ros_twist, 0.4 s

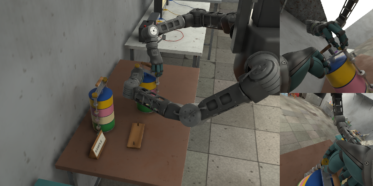R 449 -195 275, 0 0 -100, -32 95 0, 22, tips 15 29 124, 24 65 126, 7 66 125, -10 40 66. L 539 -188 236, -7 -68 -73, 7 73 -68, 0, tips 14 -46 120, 24 -49 125, 6 -53 127, -10 -41 63. Base. Camera 430 1193 1125, 7 -81 -58, -100 -8 -1

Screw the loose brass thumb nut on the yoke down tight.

right_twist: {linear: {x: -0.001, y: 0.001, z: -0.001}, angular: {x: -0.01, y: 0.00, z: -1.53}}
right_gripper: {position: 0.005}
right_thumb: {thumb_x: 0.001, thumb_y: 0.022, thumb_z: -0.007}
right_index: {index_x: -0.003, index_y: -0.013, index_z: -0.003}
right_middle: {middle_x: -0.001, middle_y: -0.011, middle_z: -0.004}
right_ring: {ring_x: 0.000, ring_y: 0.000, ring_z: -0.012}
left_twist: {linear: {x: 0.000, y: 0.000, z: 0.000}, angular: {x: 0.00, y: 0.00, z: 0.00}}
left_gripper: {position: 0.000}
left_thumb: {thumb_x: 0.000, thumb_y: 0.000, thumb_z: 0.000}
left_index: {index_x: 0.000, index_y: 0.000, index_z: 0.000}
left_middle: {middle_x: 0.000, middle_y: 0.000, middle_z: 0.000}
left_ring: {ring_x: 0.000, ring_y: 0.000, ring_z: 0.000}
cmd_vel: {linear: {x: 0.000, y: 0.000}, angular: {z: 0.000}}
